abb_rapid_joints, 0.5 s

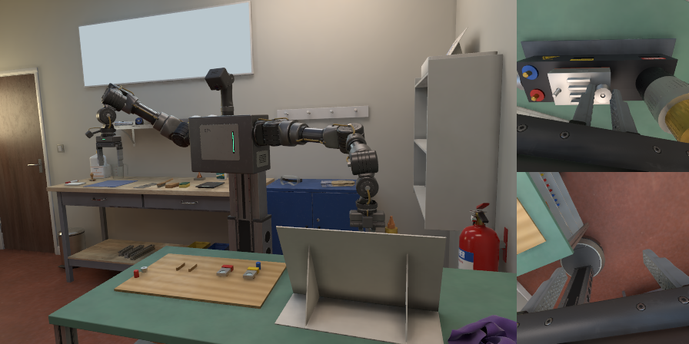R joints 141 46 -130 115 -76 30 151, 454 -365 390, 0 0 -100, 0 -100 0, 110. L joints 79 80 -98 64 -72 6 91, 365 730 117, 0 0 -100, -27 96 0, 23. Torso joints 869. Base. Camera 1630 1007 557, -87 -47 -14, -47 88 -4
T_ROB_R: MoveAbsJ [141.1,45.9,-130.3,115.1,-75.8,30.0,150.6], vmax, fine, tool0;
T_ROB_R: g_MoveTo 110.0;
T_ROB_L: MoveAbsJ [78.9,80.0,-98.2,64.0,-71.8,6.5,90.6], vmax, fine, tool0;
T_ROB_L: g_MoveTo 22.9;
Set_torso [868.8];
Set_base [0.0,0.0,0.0];

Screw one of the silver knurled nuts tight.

T_ROB_L: MoveAbsJ [80.5,79.9,-100.5,64.0,-71.2,7.1,35.3], vmax, fine, tool0;
T_ROB_L: g_MoveTo 0.0;
